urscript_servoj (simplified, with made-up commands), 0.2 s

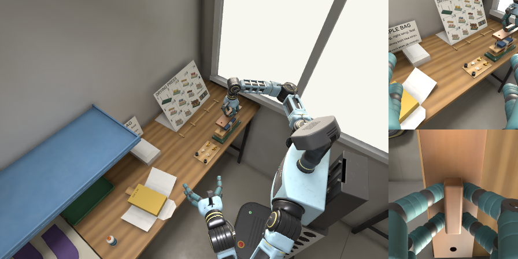R joints 86 71 -76 100 -90 100 -138, 466 -370 175, 1 -1 -100, 97 -24 1, 11, tips 19 -14 130, 19 14 131, -19 14 131, -19 -14 130. L joints 15 56 36 132 -71 80 -98, 394 237 404, 58 -75 -33, -79 -61 -1, 112, tips 19 66 131, 19 -66 131, -19 -66 131, -19 66 131. Torso joints 651. Base. Camera 260 596 1231, 26 -56 -78, -92 -40 -1
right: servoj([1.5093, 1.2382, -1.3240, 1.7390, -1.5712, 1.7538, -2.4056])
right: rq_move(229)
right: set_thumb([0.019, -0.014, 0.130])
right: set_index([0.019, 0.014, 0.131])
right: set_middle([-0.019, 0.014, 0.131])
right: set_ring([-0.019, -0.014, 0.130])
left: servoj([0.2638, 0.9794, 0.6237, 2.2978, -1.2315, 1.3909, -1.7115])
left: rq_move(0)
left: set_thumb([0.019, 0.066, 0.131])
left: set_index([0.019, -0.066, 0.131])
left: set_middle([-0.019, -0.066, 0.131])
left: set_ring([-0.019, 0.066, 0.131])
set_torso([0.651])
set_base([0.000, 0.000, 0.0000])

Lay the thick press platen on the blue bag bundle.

right: servoj([1.4973, 1.2417, -1.3283, 1.7446, -1.5759, 1.7391, -2.4043])
right: rq_move(255)
right: set_thumb([0.019, 0.006, 0.121])
right: set_index([0.019, -0.017, 0.112])
right: set_middle([-0.019, -0.016, 0.113])
right: set_ring([-0.019, 0.015, 0.114])
set_base([0.000, 0.000, -0.0001])
